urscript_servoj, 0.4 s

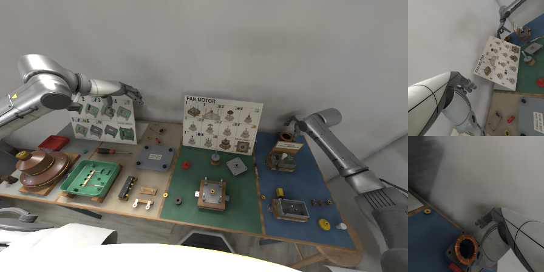R joints 32 46 -25 84 41 -60 22, 741 -421 97, 3 1 -100, 100 5 3, 104, tips 9 -10 133, 26 111 135, 7 112 135, -11 43 71. L joints 9 81 4 133 77 -61 1, 541 384 339, 26 8 -96, -71 69 -14, 104, tips 9 10 133, 25 -112 135, 7 -113 135, -11 -113 131. Torso joints 787. Base. Head 7 49. Camera 133 11 682, 65 8 -75, 13 -99 0
servoj([0.5555, 0.7999, -0.4382, 1.4598, 0.7080, -1.0485, 0.3802]) # right
rq_move(0) # right
set_thumb([0.009, -0.010, 0.133]) # right
set_index([0.026, 0.111, 0.135]) # right
set_middle([0.007, 0.112, 0.135]) # right
set_ring([-0.011, 0.043, 0.071]) # right
servoj([0.1547, 1.4073, 0.0682, 2.3226, 1.3434, -1.0571, 0.0095]) # left
rq_move(0) # left
set_thumb([0.009, 0.010, 0.133]) # left
set_index([0.025, -0.112, 0.135]) # left
set_middle([0.007, -0.113, 0.135]) # left
set_ring([-0.011, -0.113, 0.131]) # left
set_torso([0.787])
set_base([0.000, 0.000, 0.0000])
set_head([0.1290, 0.8498])

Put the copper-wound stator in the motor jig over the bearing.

servoj([0.5468, 0.7866, -0.4449, 1.4434, 0.6887, -1.0250, 0.3786]) # right
set_index([0.026, 0.113, 0.135]) # right
set_ring([-0.011, 0.044, 0.072]) # right
servoj([0.1559, 1.4072, 0.0671, 2.3220, 1.3437, -1.0574, 0.0093]) # left
set_base([0.000, 0.000, 0.0002])
